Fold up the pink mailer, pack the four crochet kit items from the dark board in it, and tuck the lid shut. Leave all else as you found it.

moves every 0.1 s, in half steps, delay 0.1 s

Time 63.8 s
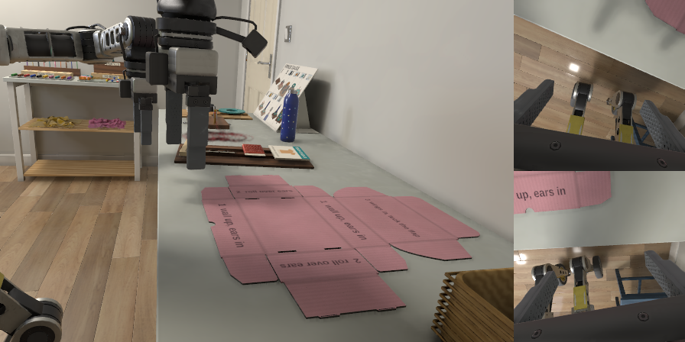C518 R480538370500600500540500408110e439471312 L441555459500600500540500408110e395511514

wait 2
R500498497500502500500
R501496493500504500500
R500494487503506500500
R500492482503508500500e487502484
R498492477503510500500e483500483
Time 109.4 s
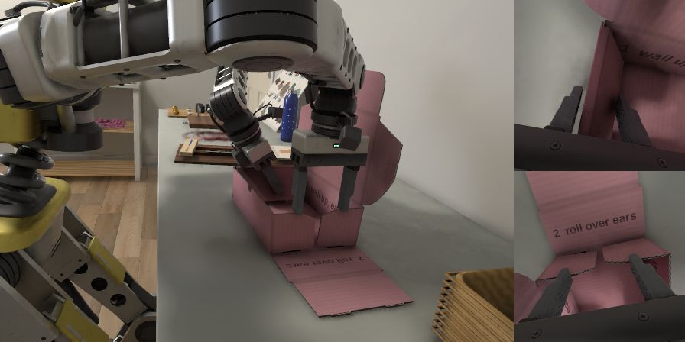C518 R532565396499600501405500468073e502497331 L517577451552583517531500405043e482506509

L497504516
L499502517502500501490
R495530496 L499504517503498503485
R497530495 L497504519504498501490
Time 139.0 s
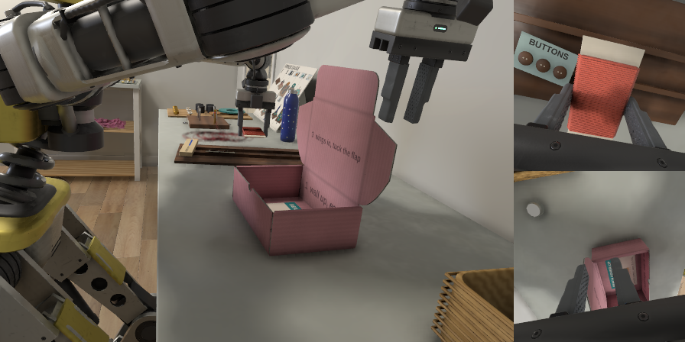C518 R549523375495599513405499469029e499494327 L502564526501600500599499513063e433507547

L480478368499482502500
L486484368499482502500
L499486368500484500500
L516492367e594472451
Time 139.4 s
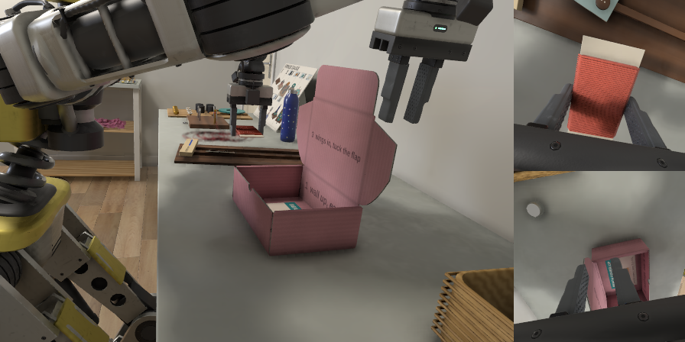C518 R549523375495599513405499469029e499494327 L498559498500600501597500525063e442502544

L531496370
L542498373
L544500373
L544500373
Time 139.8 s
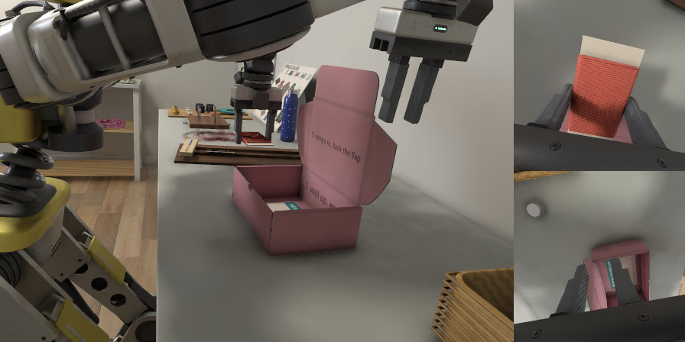C518 R549523375495599513405499469029e499494327 L504557470500600501596500529063e464497530

L547500372e578492395
L547500372e567496389
L546504377e557500383
L542520391
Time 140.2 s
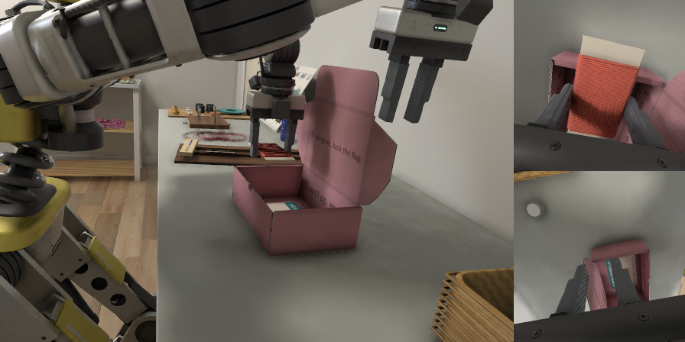C518 R549523375495599513405499469029e499494327 L513557443499600501596500529063e482496507

L534542413
L521568450
L511582481
L505580497
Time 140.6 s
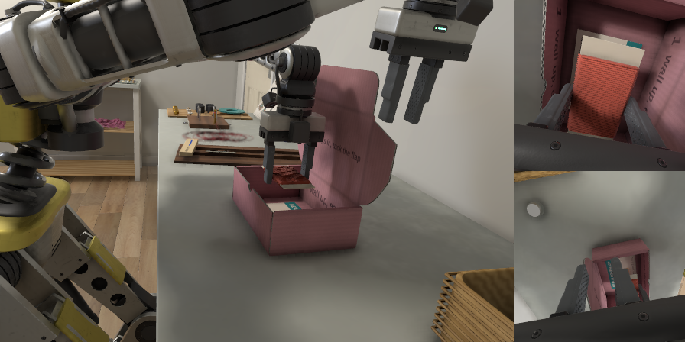C518 R549523375495599513405499469029e498494327 L520566424500600501596500529063e489501488

L503568503
L500550503
L502532501500500500513
L500516500
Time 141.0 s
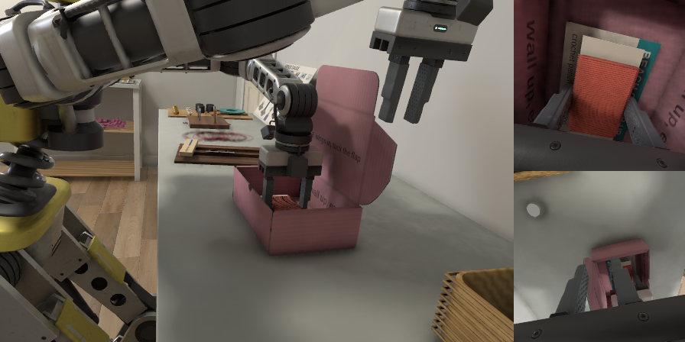C518 R549523375495599513405499469029e498494327 L520580424500600501596500529063e490509487

hold
hold
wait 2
L502466501
L500424503
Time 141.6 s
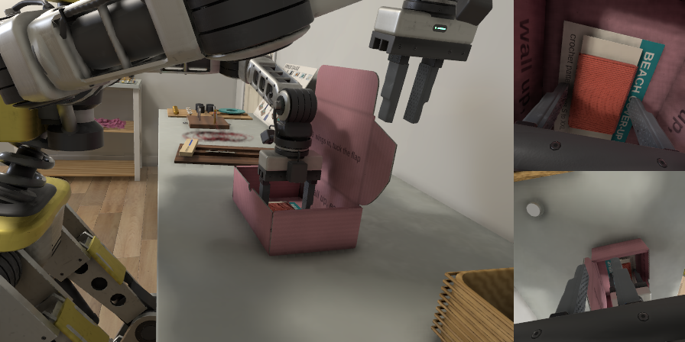C518 R549523375495599513405499469029e499494327 L520582424500600500596500529076e490510487

L496390517
L485390540500500500476
L472424576
L461464608
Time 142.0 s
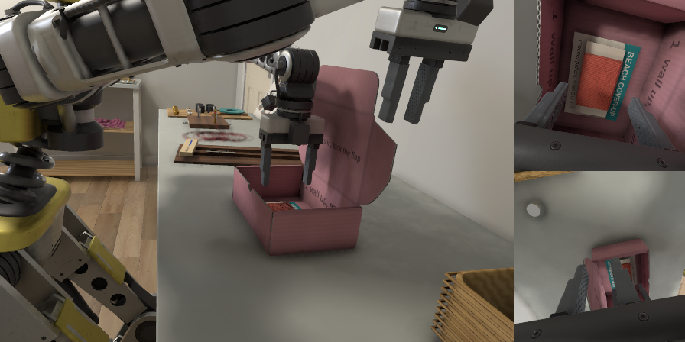C518 R549523375495599513405499469029e499494327 L519562427500600500596500529075e488499492

L457490626e443484617
L454498629
L453502628
L453502630
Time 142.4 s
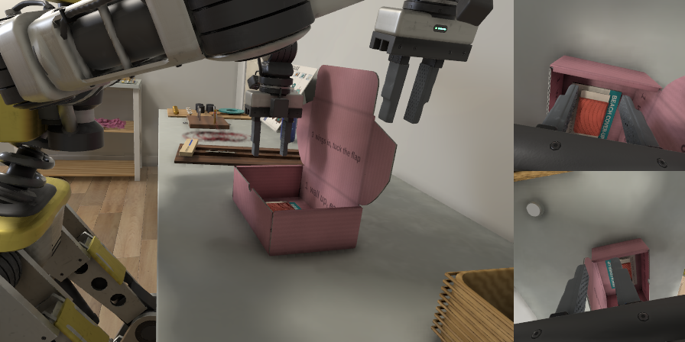C518 R549523375495599513405499469029e499494327 L510557452501600500596499529052e476495516

L453502630
L451504629
L445508624502502501500
L435512618502506501500
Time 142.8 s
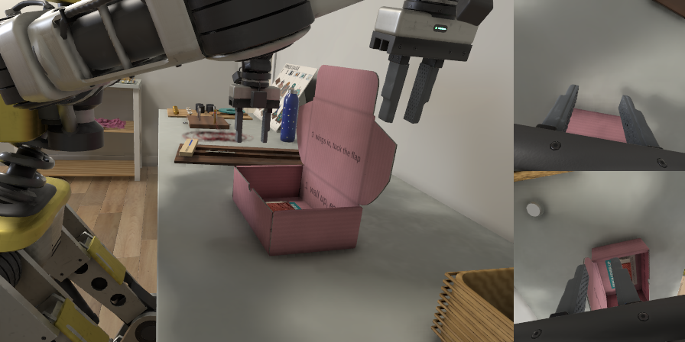C518 R549523375495599513405499469029e498494327 L500557479500600500596500529052e456499536

L421518609502510501500e367530553
L412524601502514501500e361534537
L406526596500518500500
L404526595500518500500
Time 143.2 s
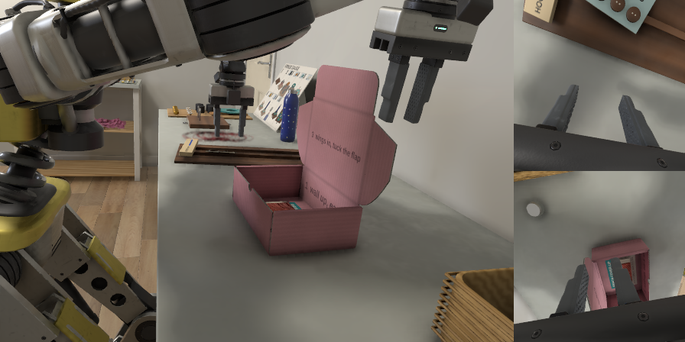C518 R549523375495599513405499469029e499494327 L484561503500600500597499522052e427506548

L404526595502516501500
L410526591502516501500
L422524580500514503500
L436518564500510503500e421526467
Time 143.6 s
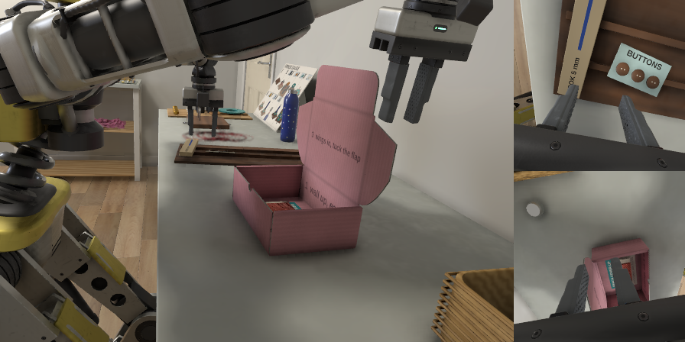C518 R549523375495599513405499469029e498494327 L464566523501600500600499510052e395516546

L465510536502506501500e457520480
L490504512
hold
L500500500
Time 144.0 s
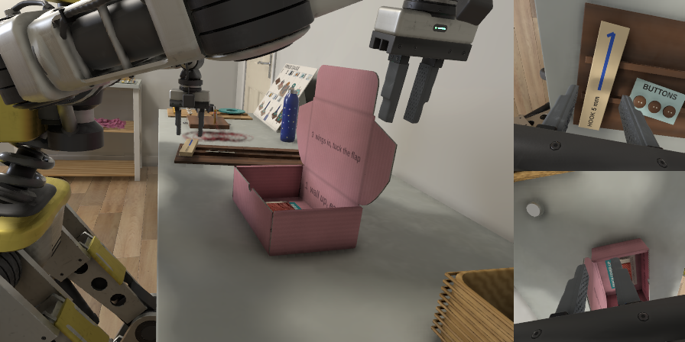C518 R549523375495599513405499469029e498494327 L455569531500600500600500504052e384520541

L500504500
L500528500500502500500
L502552501
L499556502
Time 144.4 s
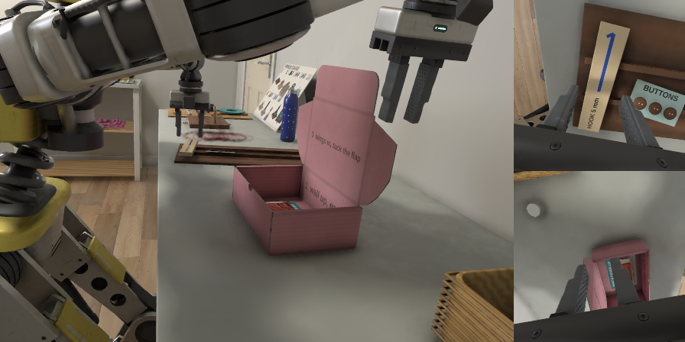C518 R549523375495599513405499469029e499494327 L455571531500600500600500504052e384520541

L500544500
L500524500
L500508500
hold
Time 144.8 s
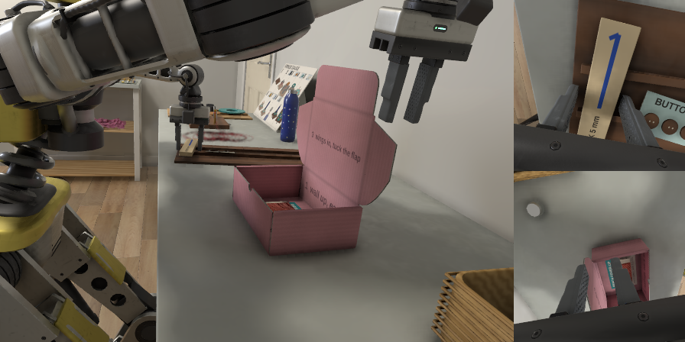C518 R549523375495599513405499469029e498494327 L455580532500600500600500503052e384518541

L500500500500500500479
hold
hold
hold
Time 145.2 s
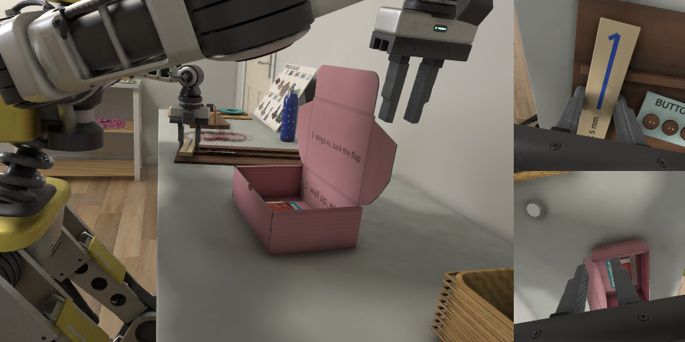C518 R549523375495599513405499469029e499494327 L455581532500600500600500503035e384518541

L500498500
L500492500
L500484500
L500466500
L500454500e498508499
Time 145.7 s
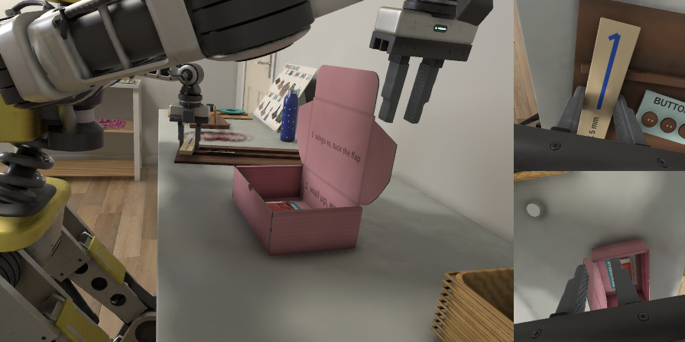C518 R549523375495599513405499469029e499494327 L455579532500600500600500504035e384519541

L500466500
hold
L500500500
hold
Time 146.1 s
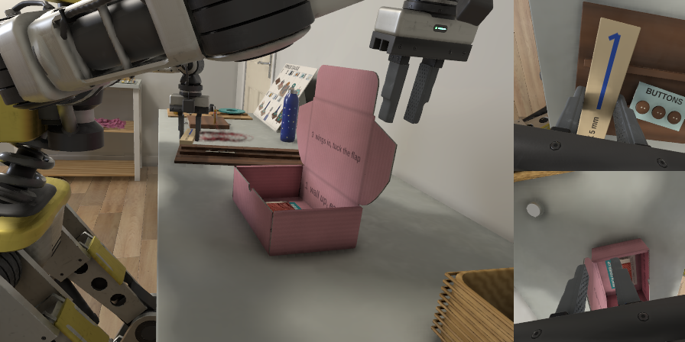C518 R549523375495599513405499469029e499494327 L455572532500600500600500504035e384520541

L503496497
L520476480
L543454458
L564450436500494500500
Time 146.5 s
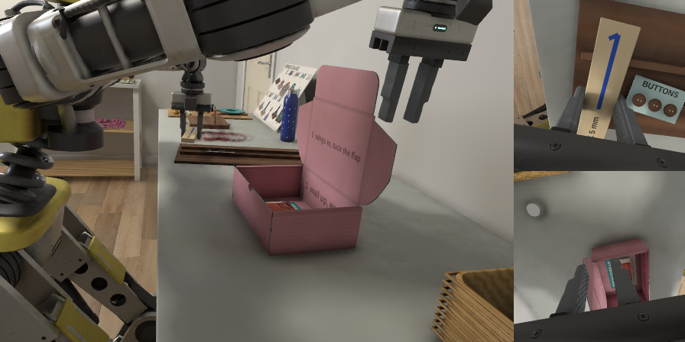C518 R549523375495599513405499469029e499494327 L458569529500600500600500504035e386519542

L580460421500486500500
L586472413500482500500
L589480410500480500500
L590484409498480499500e643454492
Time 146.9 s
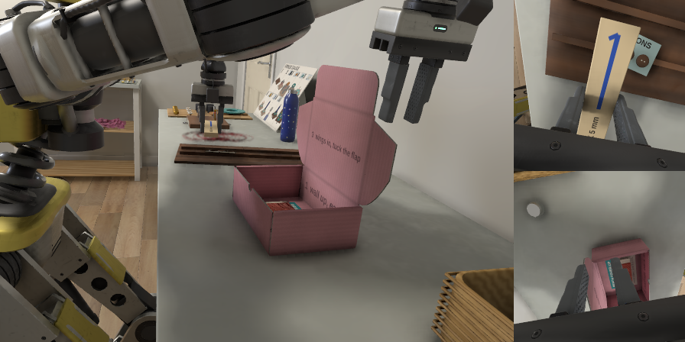C518 R549523375495599513405499469029e499494327 L475561512499600501599500513035e410511549

L590486409498480499500e636452478
L584486403498482499500e630456463
L576490397498486499500
L566494388500492497500
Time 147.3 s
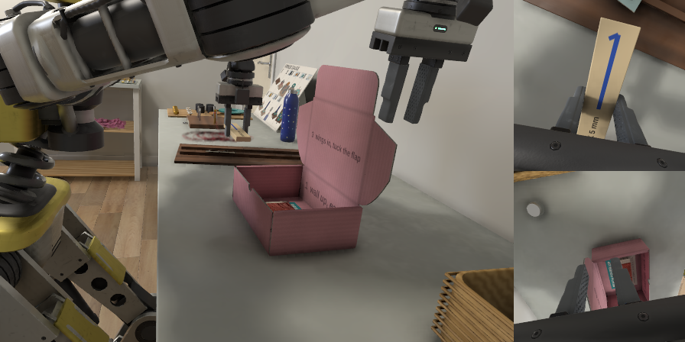C518 R549523375495599513405499469029e499494327 L493558492499600500596501527035e440502544

L554496383
L547498380
L545500378e593486414
L545500378e586488405
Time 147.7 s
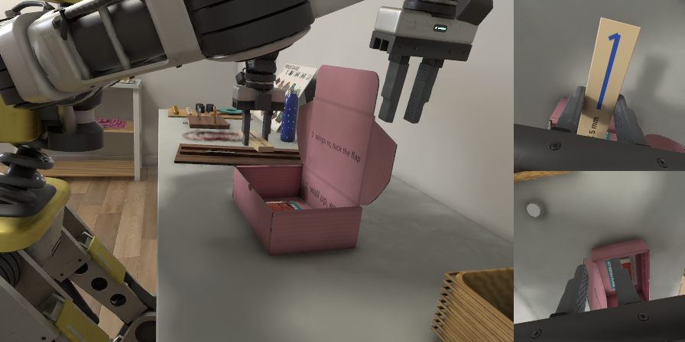C518 R549523375495599513405499469029e499494327 L505557466500600501596500529035e464497530

L544500380e575490398
L544500380
L544502380
L540514390
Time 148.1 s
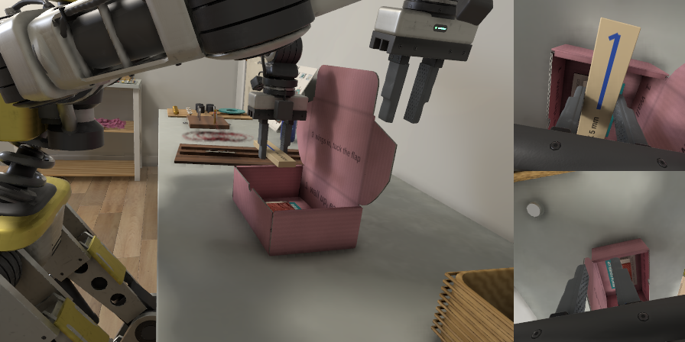C518 R549523375495599513405499469029e499494327 L514557440500600501596500529035e481495508

L535532406
L522556443
L512574476498500499500
L504574498
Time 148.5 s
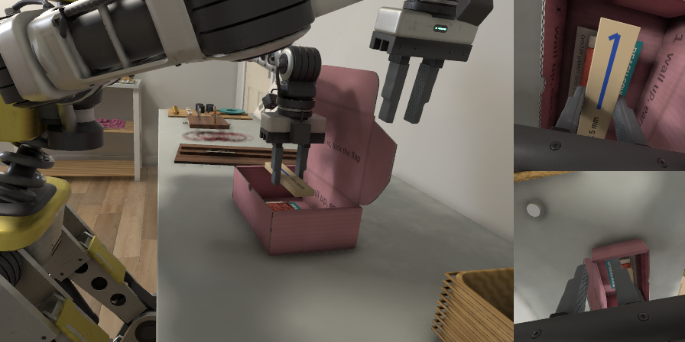C518 R549523375495599513405499469029e498494327 L520566423500600501596500529035e489500488

L502562501
L502546501
L500532503500500500513
L500516503
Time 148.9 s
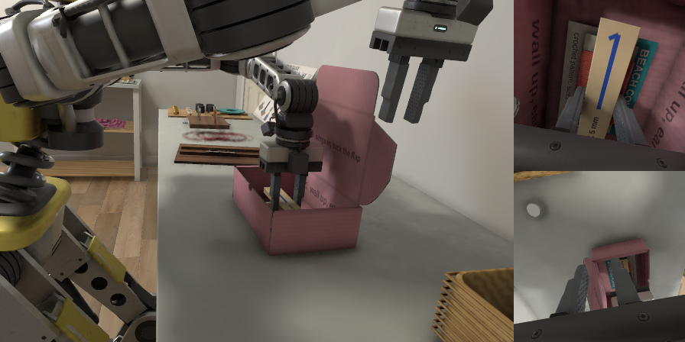C518 R549523375495599513405499469029e498494327 L520578423500600500596500529035e490507487

hold
hold
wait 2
L499464502
L498422506
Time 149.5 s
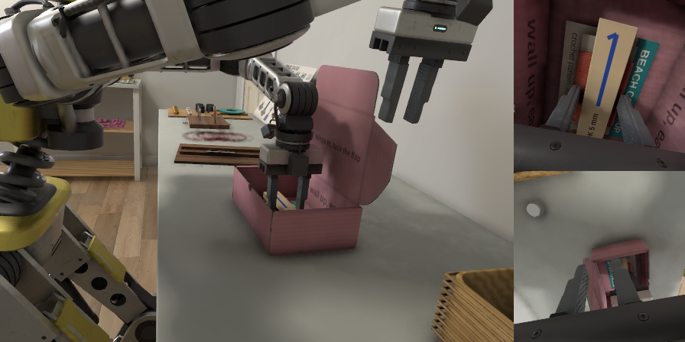C518 R549523375495599513405499469029e498494327 L521579423500600500596500529048e490508487

L491398529
L479404559500500500540e475440560
L467438592500500500540
L456476617502500501536
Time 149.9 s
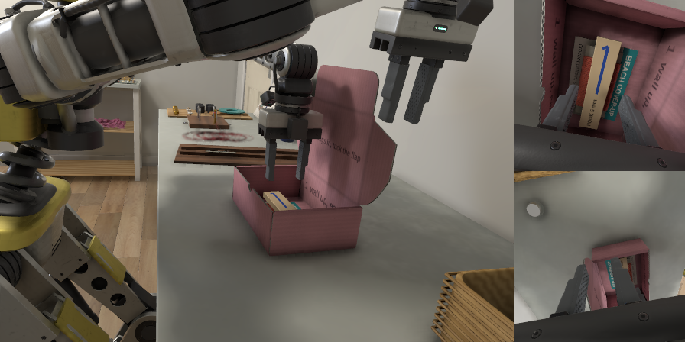C518 R549523375495599513405499469029e498494327 L518560430500600500596500529067e487498494

L453498630
L454500632
L453502633
L452502632
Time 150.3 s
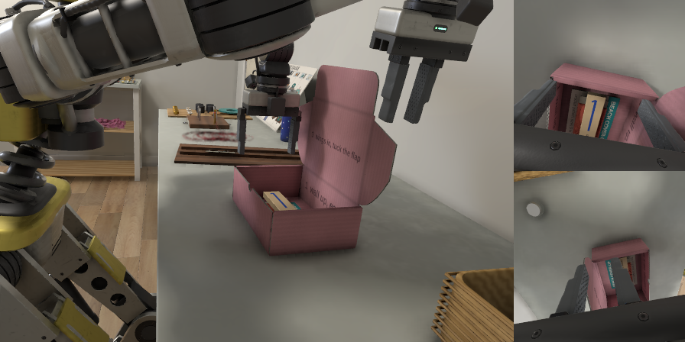C518 R549523375495599513405499469029e498494327 L509557456500600500596500529103e474496519

L452504632e394514591
L453504630500502500500e386516579
L454510629499508502500e382528568
L454520629497518500500e378532554
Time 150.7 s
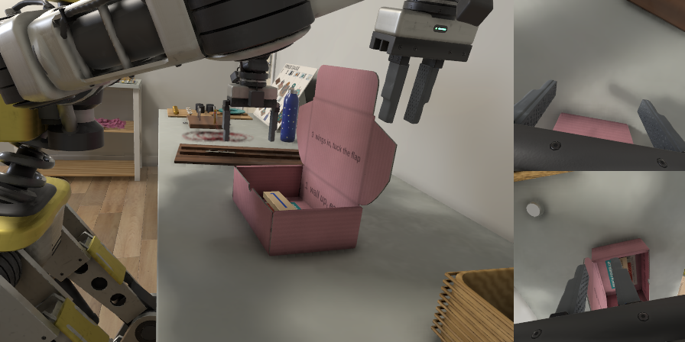C518 R549523375495599513405499469029e499494327 L499557484501600500596499529103e452499539

L456528627494524500500
L457532626494528500500
L457534626494530500500
L457532623496530499500
